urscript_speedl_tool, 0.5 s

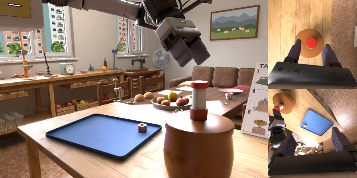R -124 -211 442, 8 99 10, -99 9 -13, 94. L 140 18 483, 39 78 -49, -78 0 -63, 56. Camera 324, 0 18 98, 100 3 0

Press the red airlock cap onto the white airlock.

speedl(in_tool([0.000, 0.000, 0.000, 0.00, 0.00, 0.00]), a=5) # right
rq_move(0) # right
speedl(in_tool([-0.012, -0.001, -0.091, 0.00, 0.00, 0.00]), a=5) # left
rq_move(104) # left
